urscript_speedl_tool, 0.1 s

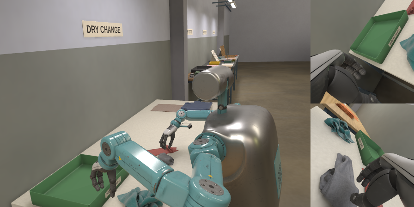R 41 654 1372, -19 97 -16, -73 -25 -64, 26, tips 15 26 124, 22 67 125, 4 67 125. L -187 479 700, 1 100 0, 73 -1 -68, 50, tips 15 -15 125, 21 -79 125, 4 -79 125. Base. Camera 1539, -1 26 96, 100 5 0

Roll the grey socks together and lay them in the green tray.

speedl(in_tool([-0.003, -0.005, -0.002, -0.03, -0.02, 0.01]), a=5) # right
rq_move(185) # right
set_thumb([0.000, 0.000, 0.000]) # right
set_index([0.000, 0.000, 0.000]) # right
set_middle([0.000, 0.000, 0.000]) # right
speedl(in_tool([0.000, 0.000, 0.000, 0.00, 0.00, 0.00]), a=5) # left
rq_move(122) # left
set_thumb([0.000, 0.000, 0.000]) # left
set_index([0.000, 0.000, 0.000]) # left
set_middle([0.000, 0.000, 0.000]) # left
set_base([0.000, 0.000, 0.00])
